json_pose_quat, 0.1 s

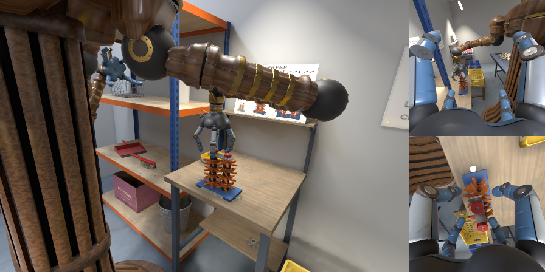R 463 -166 196, 0 0 -100, 55 -84 0, 100, tips 0 -60 179, 60 0 179, 0 59 179, -59 0 179. L 300 304 550, -6 -100 4, -74 7 67, 195, tips 0 110 179, 110 0 179, 0 -110 179, -110 0 179. Base. Camera -200 -653 495, 74 61 -28, 65 -76 4
{"right": {"position": [0.463, -0.166, 0.196], "rotation": [0.001, 0.958, 0.287, 0.002], "gripper": 0.100, "thumb": [0.000, -0.060, 0.179], "index": [0.060, 0.000, 0.179], "middle": [0.000, 0.059, 0.179], "ring": [-0.059, 0.000, 0.179]}, "left": {"position": [0.300, 0.304, 0.550], "rotation": [0.669, 0.624, -0.296, 0.273], "gripper": 0.195, "thumb": [0.000, 0.110, 0.179], "index": [0.110, 0.000, 0.179], "middle": [0.000, -0.110, 0.179], "ring": [-0.110, 0.000, 0.179]}, "base": [0.000, 0.000, 0.000]}

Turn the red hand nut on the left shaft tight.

{"right": {"position": [0.463, -0.166, 0.204], "middle": [0.000, 0.060, 0.179], "ring": [-0.060, 0.000, 0.179]}, "left": {"position": [0.300, 0.303, 0.550]}}
